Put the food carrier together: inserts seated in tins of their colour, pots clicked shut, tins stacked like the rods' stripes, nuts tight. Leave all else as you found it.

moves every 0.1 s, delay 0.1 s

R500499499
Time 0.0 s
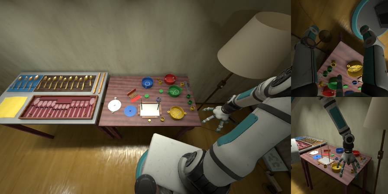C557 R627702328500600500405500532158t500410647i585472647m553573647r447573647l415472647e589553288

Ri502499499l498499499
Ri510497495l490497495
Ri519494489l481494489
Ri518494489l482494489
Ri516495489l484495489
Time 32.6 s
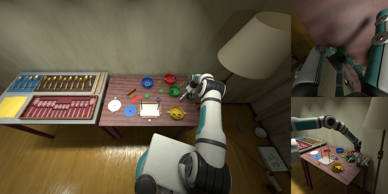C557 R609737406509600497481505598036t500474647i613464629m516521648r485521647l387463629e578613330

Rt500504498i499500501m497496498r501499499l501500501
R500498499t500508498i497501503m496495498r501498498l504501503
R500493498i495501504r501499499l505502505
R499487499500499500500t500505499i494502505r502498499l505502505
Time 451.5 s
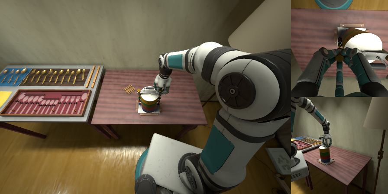C557 R524656362500600500442500581022t500481648i517494648m509517648r489515648l482495648e544538278

R501501498500510500500t500506497i493502496m498493496r504494496l507502496
R501501498500511500500t500515493i482506489m491484489r511485489l519505489
R501500498500511500500t500522488i473510481m485477481r516477482l528508481
R501499498500511500500t500523487i471511479m482475479r517474479l531508479
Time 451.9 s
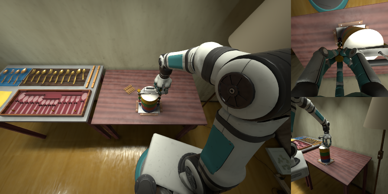C557 R524657361500600500455500589018t500483646i515494646m509514647r492515646l483497647e544538278

R501499498500512500500l531506479
R501499498501512500500i473512480m482477480r515473480
R501499498500511500500i473514480m481478480r513472480l530503480
R501499498500511499500i474515480m480479480l531502480
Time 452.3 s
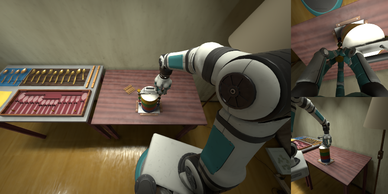C557 R524657361499600500471500596017t500484646i514492646m511512646r494516646l484499646e544538278

R501499498500511499500
R501499498500512500500t500521486i474517480m478480480r509471480l531500480
R501499498500512500500
R500499498500512499500i475520480m476481480r507469480l531498480
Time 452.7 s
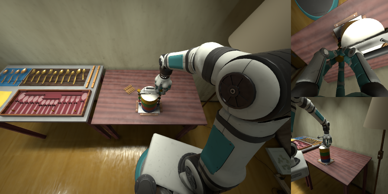C557 R524657361499600500487500599017t500484646i513491646m512511646r496517646l484500646e544538278

R500499498500512499500
R500499498500511500500t501522486i476522480m474483480r506469480l531495480
R500499498500508500500t501522486i477523479r507468479l532493479
Rt501522486i477525479m473484480r506468479l532492479
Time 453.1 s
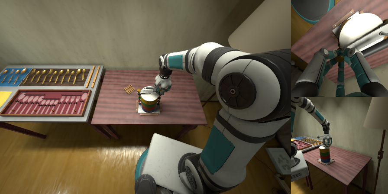C557 R524657361500600500501500600017t500484646i513490646m513511646r495516646l484501646e544538277

Rt501522486m472484480r505468480l532490479
Rt501522486i478527479m471485480l533489479
Rt501517490i480520484m478485484r507474484l527494484
R500498499t500506497i493506496m492495496r502491496l509499496
Rt500499500i500499500m501500500r499500500l499500500
R500498498500500500500i501500500m500501500r499500500
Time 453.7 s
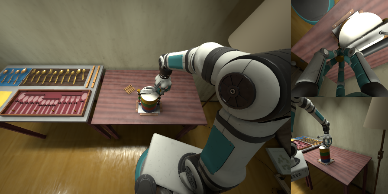C557 R524656361500600500501500600019t500483647i513489646m514511647r496518646l483502646e544538278

R501499498500495500500m500501500r499500500
R501500499500482500500t500500499i501501499r499499499l500498499
R501500499500469500500t500497499i503500499m501502499r498501499l498498499
R501499498500464500500t500493499i508500499m503506499r494503499l494495499
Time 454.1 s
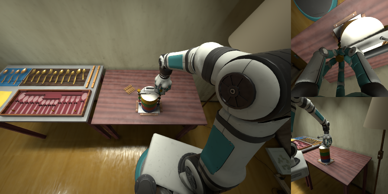C557 R524657361500600500474500597023t500481647i516489646m514513647r493519646l481500646e544538278

R501499498500466500500t500492500i510501500m504509500r492504500l493493500
R500499499500479500500t500495501i507502501m502507501r493502501l496494501
Ri503502501m501504501r496500501
Rm501502501
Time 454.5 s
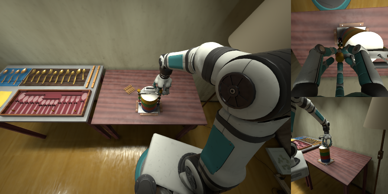C557 R524657361500600500444500583035t500474647i524491646m514521646r486521647l475493647e544538278

Rt500501500i500501500l501499500
Ri500501500
R501499499500498500500t500504499i498502500m500498500r501497500l503500500
R501499499500494500500t500506500i496502500m499496500r503495500l505501500
R500499499501493500500i496502500m498495500
